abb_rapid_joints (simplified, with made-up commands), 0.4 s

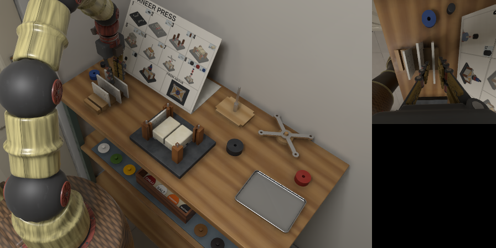R joints -38 30 30 77 0 44 126, 542 396 80, 0 -1 -100, 100 3 0, 24. Torso joints 289. Base. Camera -51 -472 1081, 47 41 -78, 68 -73 3
MoveAbsJ [-37.8,29.9,29.7,76.6,-0.3,43.8,126.4], v10, fine, tool0;
g_MoveTo 24.0;
Set_torso [288.7];
Set_base [0.0,0.0,0.0];

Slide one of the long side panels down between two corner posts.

MoveAbsJ [-37.6,30.0,30.1,76.8,0.1,42.9,125.8], v20, fine, tool0;
g_MoveTo 0.0;
